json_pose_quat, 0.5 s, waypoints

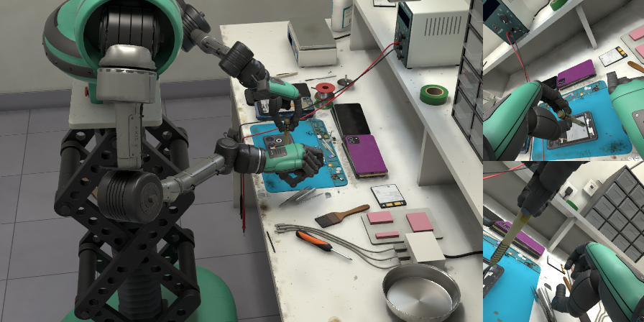R 398 -94 815, 62 1 -79, 79 2 62, 16, tips 17 25 106, 17 68 107, 6 44 74, -10 41 66, -21 39 60. L 354 11 890, 6 -3 -100, -96 -27 -5, 5, tips 15 -38 124, 23 -58 125, 6 -58 125, -10 -43 56, -22 -42 51. Base. Camera 75 -1509 1888, 9 81 -58, 99 -12 -1
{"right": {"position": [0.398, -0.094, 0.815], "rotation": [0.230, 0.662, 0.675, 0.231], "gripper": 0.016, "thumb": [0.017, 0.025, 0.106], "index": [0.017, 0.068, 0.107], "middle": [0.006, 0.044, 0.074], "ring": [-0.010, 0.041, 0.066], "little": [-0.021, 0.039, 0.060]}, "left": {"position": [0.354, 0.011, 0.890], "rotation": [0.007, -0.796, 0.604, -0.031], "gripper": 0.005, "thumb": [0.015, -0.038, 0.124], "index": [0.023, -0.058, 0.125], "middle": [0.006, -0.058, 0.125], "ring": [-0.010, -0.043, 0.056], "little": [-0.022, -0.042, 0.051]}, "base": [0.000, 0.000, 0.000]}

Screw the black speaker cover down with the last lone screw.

{"right": {"thumb": [0.017, 0.025, 0.107], "index": [0.017, 0.068, 0.108]}, "left": {"position": [0.354, 0.010, 0.891], "gripper": 0.000, "thumb": [0.016, -0.047, 0.121], "index": [0.022, -0.052, 0.123], "middle": [0.006, -0.053, 0.123]}}
